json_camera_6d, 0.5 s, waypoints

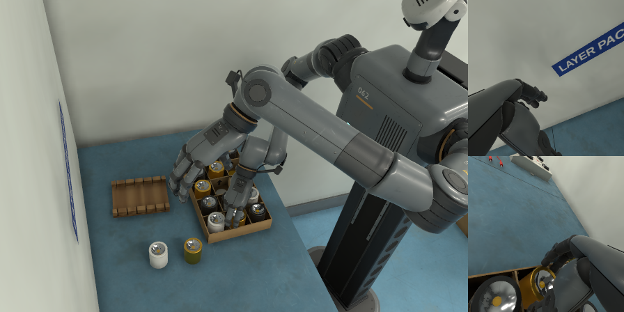R 12 184 1386, -10 69 71, -41 62 -66, 61, tips 17 7 124, 27 84 125, 6 84 125, -13 41 59. L -62 37 867, -9 69 71, 84 -33 43, 96, tips 17 13 122, 29 -106 123, 6 -107 125, -18 -107 121. Base. Camera 1186, 9 -69 -71
{"right": {"position": [0.012, 0.184, 1.386], "rotation": [0.904, 0.364, -0.223, -0.415, 0.623, -0.664], "gripper": 0.061, "thumb": [0.017, 0.007, 0.124], "index": [0.027, 0.084, 0.125], "middle": [0.006, 0.084, 0.125], "ring": [-0.013, 0.041, 0.059]}, "left": {"position": [-0.062, 0.037, 0.867], "rotation": [-0.535, -0.640, 0.552, 0.840, -0.332, 0.429], "gripper": 0.096, "thumb": [0.017, 0.013, 0.122], "index": [0.029, -0.106, 0.123], "middle": [0.006, -0.107, 0.125], "ring": [-0.018, -0.107, 0.121]}, "base": [0.000, 0.000, 0.000]}

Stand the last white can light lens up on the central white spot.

{"right": {"position": [0.009, 0.166, 1.363], "rotation": [0.900, 0.370, -0.229, -0.423, 0.619, -0.662], "gripper": 0.062, "thumb": [0.017, 0.008, 0.124], "index": [0.027, 0.085, 0.125], "middle": [0.006, 0.086, 0.125], "ring": [-0.013, 0.040, 0.067]}, "left": {"position": [-0.062, 0.037, 0.868], "rotation": [-0.535, -0.640, 0.552, 0.840, -0.332, 0.429], "gripper": 0.096, "thumb": [0.017, 0.013, 0.122], "index": [0.029, -0.106, 0.123], "middle": [0.006, -0.107, 0.125], "ring": [-0.018, -0.107, 0.121]}, "base": [0.000, 0.000, 0.000]}
